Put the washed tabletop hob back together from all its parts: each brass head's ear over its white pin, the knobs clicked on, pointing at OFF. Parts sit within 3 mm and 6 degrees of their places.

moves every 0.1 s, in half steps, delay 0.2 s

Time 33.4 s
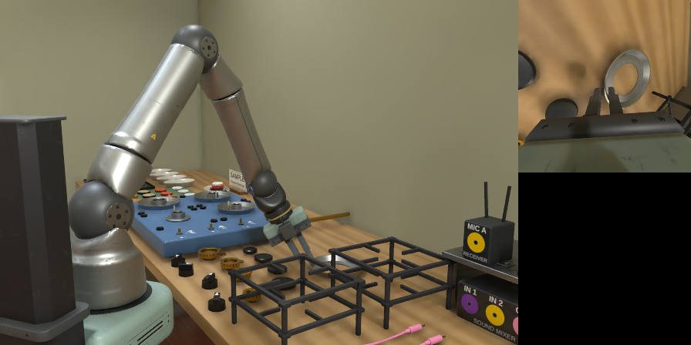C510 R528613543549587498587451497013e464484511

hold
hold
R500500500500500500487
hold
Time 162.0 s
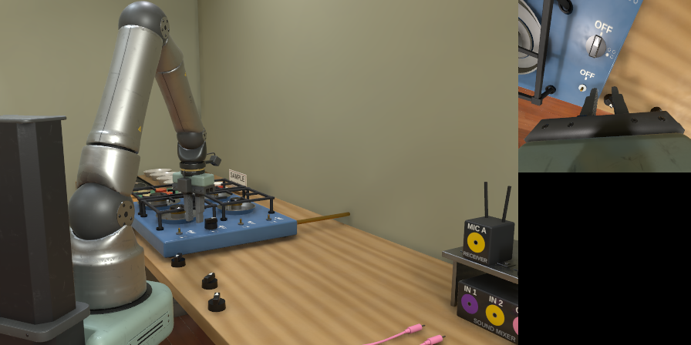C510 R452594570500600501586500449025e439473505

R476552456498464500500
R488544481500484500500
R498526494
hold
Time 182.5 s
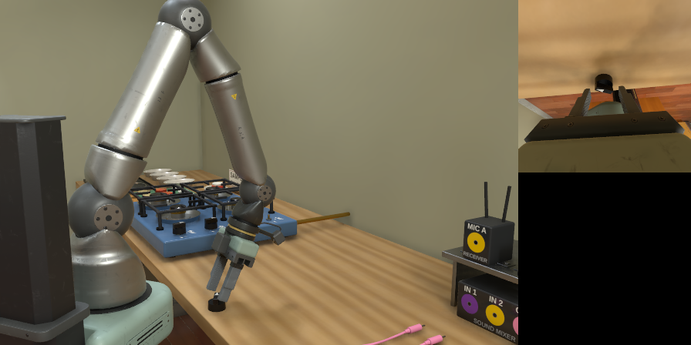C510 R474611490462590481545500411051e463474488

R500518500
R500510500
hold
hold
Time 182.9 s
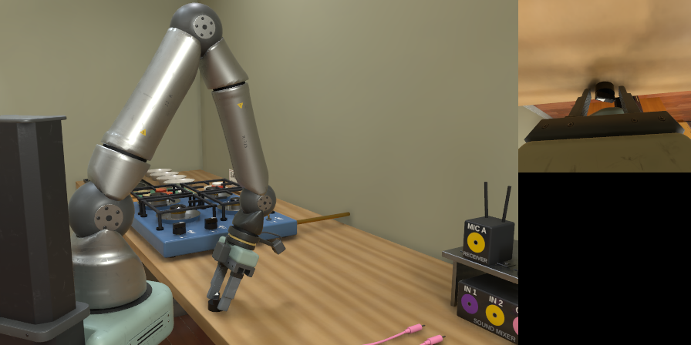C510 R474616490462590481545500411051e468477491

R500500500500500500476
hold
hold
hold
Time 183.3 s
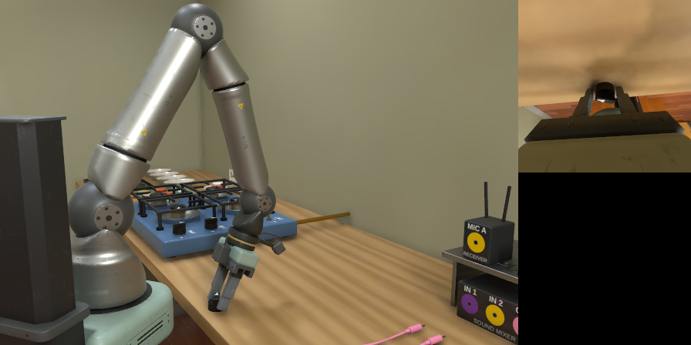C510 R474616490462591481545500411035e468477491

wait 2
R503490514500504500490
R509478533500508500500
R516472569500516500500
R525472604500524500500e495504514
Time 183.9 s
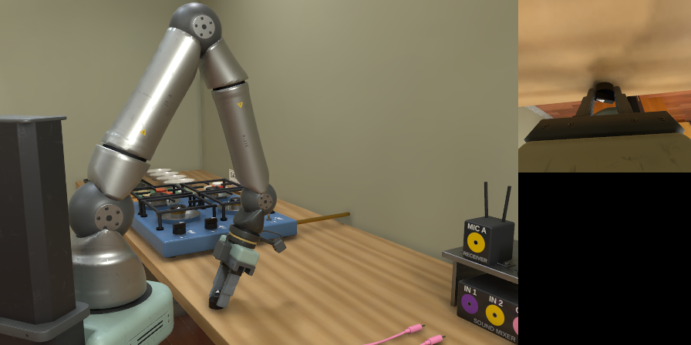C510 R474614493462591482543500410035e467477491

R528474622500530500500
R531474626500532502500
R531474628502530502500
R531476628502530500500
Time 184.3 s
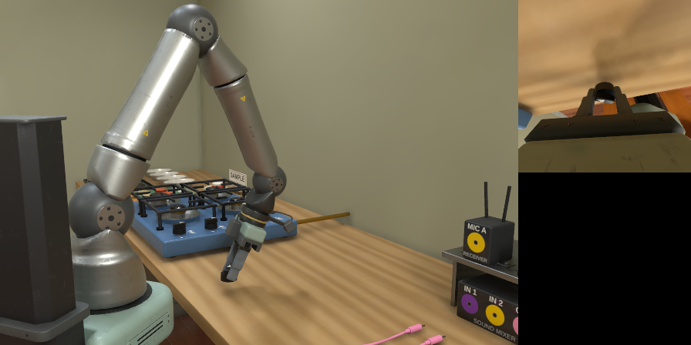C510 R480608516459591489525499403035e465477494

R531476626502532500500
R531476626500532500500
R531476628500530500500
R531476628502530500500
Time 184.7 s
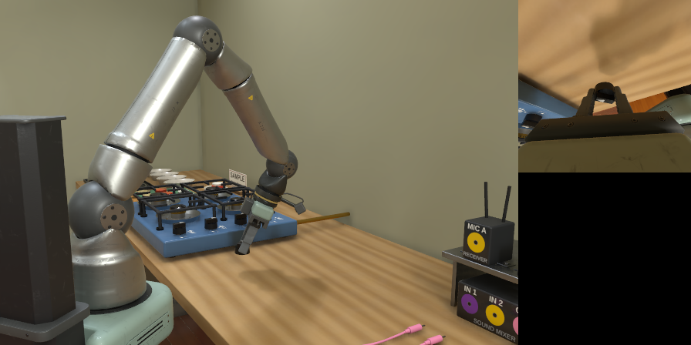C510 R487602544457590499501500400035e467481502

R533476628502532500500
R535478628502532500500
R533478628502532498500
R533480626502532498500
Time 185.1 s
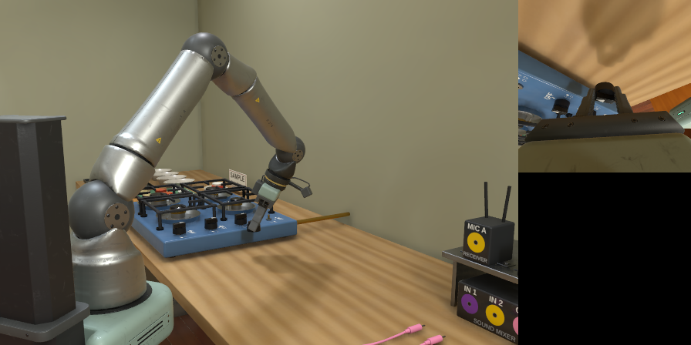C510 R493597573458590509478500403035e469488513

R535484626502530500500
R534494622502530500500
R526510592500524500500
R517522557500514498500
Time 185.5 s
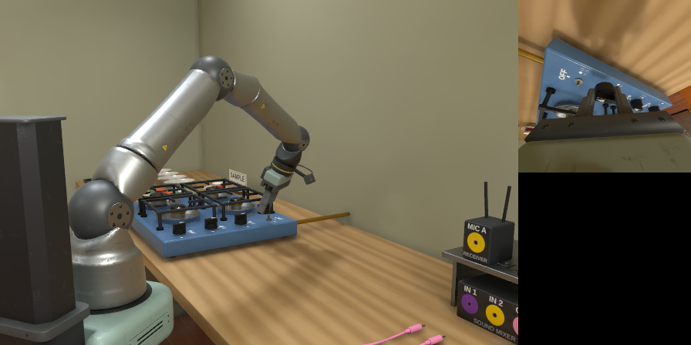C510 R501593601461590519456500410035e471499525

R510518527502508498500
hold
hold
hold
